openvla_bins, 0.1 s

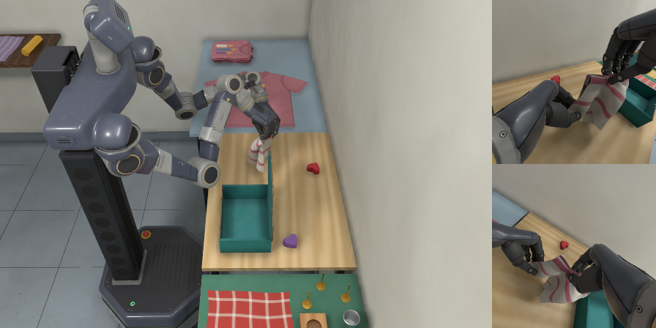R 61 -114 1527, 1 71 70, 99 9 -10, 0, tips 16 44 122, 16 59 126, 3 56 126, -13 49 121, -28 51 109. L 71 -106 1631, -29 96 -5, -92 -27 28, 0, tips 15 -39 125, 21 -53 126, 4 -52 126, -12 -54 122, -27 -54 109. Base. Camera 1178, -1 -71 -70

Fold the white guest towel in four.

128 128 128 128 128 128 0 128 128 128 128 128 128 128 128 128 128 128 128 128 128 128 127 129 128 125 127 129 0 128 126 128 128 129 128 128 128 128 128 129 128 128 129 128 128 128 128
